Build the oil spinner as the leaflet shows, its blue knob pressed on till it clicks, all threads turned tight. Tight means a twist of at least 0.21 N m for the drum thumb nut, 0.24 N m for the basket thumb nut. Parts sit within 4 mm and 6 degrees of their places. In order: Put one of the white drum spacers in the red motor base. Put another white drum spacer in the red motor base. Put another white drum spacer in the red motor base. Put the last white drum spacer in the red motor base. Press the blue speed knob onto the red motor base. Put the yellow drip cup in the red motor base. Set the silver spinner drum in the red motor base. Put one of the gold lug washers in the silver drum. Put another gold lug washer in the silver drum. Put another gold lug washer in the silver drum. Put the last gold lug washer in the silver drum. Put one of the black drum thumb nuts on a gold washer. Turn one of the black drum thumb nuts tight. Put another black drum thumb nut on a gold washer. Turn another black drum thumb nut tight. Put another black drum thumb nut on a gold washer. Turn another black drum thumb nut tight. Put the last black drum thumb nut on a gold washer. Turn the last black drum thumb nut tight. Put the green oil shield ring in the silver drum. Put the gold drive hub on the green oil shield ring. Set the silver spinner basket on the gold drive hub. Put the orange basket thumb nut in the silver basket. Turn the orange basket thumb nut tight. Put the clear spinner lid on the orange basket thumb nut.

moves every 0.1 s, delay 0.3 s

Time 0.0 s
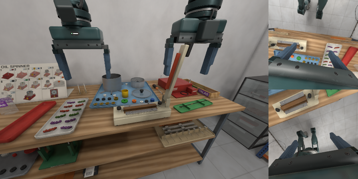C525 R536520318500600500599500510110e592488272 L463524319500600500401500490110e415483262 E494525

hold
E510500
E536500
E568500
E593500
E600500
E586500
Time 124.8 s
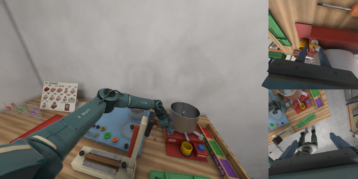C525 R577520286500600500590500457110e600487217 L559625355551585484529500596038e469551332 E525525

L469477495501518501500
L460490496501526501500
L457500499501531501500
L457506500501532501500
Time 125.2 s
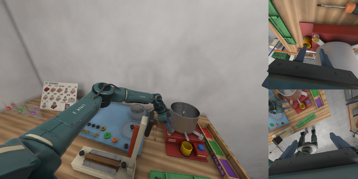C525 R577520286500600501590500457110e600487218 L555615354548585480539499592044e465545333 E525525

L456506501502533501500
L456506501502533501500
L455505503502533501500
L455506503501533501500
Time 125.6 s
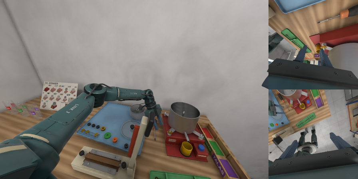C525 R577520286500600500590500457110e600487217 L533615354532587462580498560044e455547335 E525525

L455506503502533501500
L455506504502533500500
L454505504502533500500
L454506505502532500500
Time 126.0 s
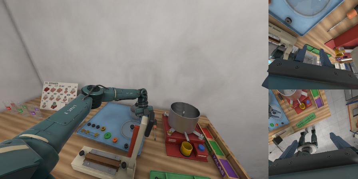C525 R577520286500600500590500457110e600487217 L513617355509588454599498515044e452549335 E525525

L454505505502533500500
L454505505502533500500
L455505506501533499500
L455506507501532499500e477491497
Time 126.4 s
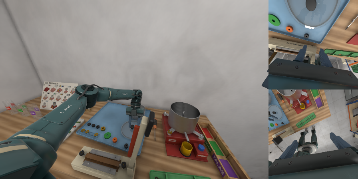C525 R577520286500600500590500457110e600487217 L493620357486590458594498465044e445548335 E525525

L454506507501533499500
L454506507501532498500
L454506507501532498500
L454506508501533498500
